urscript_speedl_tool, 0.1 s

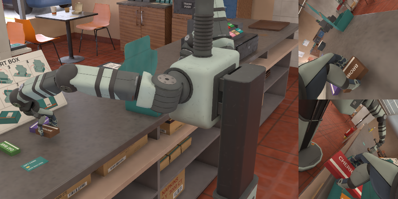R 147 577 1567, 0 100 -1, -62 0 -78, 50, tips 13 9 104, 18 72 106, 4 72 105, -10 71 102. L -420 662 1253, -1 100 1, -54 0 -84, 50, tips 13 -8 105, 17 -71 105, 3 -70 105, -11 -70 102. Base. Camera 1654, -1 39 92, 100 2 0

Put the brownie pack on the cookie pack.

speedl(in_tool([0.000, 0.000, 0.000, 0.00, 0.00, 0.00]), a=5) # right
rq_move(145) # right
set_thumb([0.000, 0.000, 0.000]) # right
set_index([0.000, 0.000, 0.000]) # right
set_middle([0.000, 0.000, 0.000]) # right
set_ring([0.000, 0.000, 0.000]) # right
speedl(in_tool([0.084, -0.041, -0.201, 0.00, 0.00, 0.00]), a=5) # left
rq_move(144) # left
set_thumb([0.000, 0.000, 0.000]) # left
set_index([0.000, 0.000, 0.000]) # left
set_middle([0.000, 0.000, 0.000]) # left
set_ring([0.000, 0.000, 0.000]) # left
set_base([0.000, 0.000, 0.00])
